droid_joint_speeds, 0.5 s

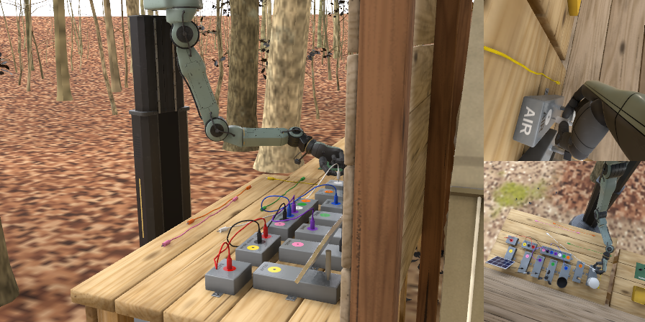R joints -50 11 77 -56 -43 -4, 595 366 80, 74 -42 -53, 50 86 2, 1, tips 23 41 129, 25 67 131, 8 54 76, -13 51 67. Torso joints 739. Base. Camera 1784 -1373 625, -69 69 -23, 71 71 -2

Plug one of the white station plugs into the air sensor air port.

[0.00, 0.01, -0.07, -0.07, 0.03, 0.08, 1.00, 0.000, 0.000, 0.000, 0.000, 0.000, 0.000, 0.000, 0.000, 0.000, 0.000, 0.000, 0.000, 0.000, 0.000, 0.000, 0.000]
